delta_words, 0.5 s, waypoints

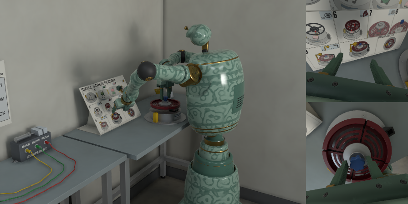R 80 641 2213, 0 100 -1, 80 0 60, 47. L -202 660 1998, -38 68 63, 86 1 51, 70. Base. Camera 784, 0 29 96, 100 0 0

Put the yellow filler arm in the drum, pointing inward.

R right 0 ccw 61 tipleft 1 L right 0 tipaway 0 B500500500
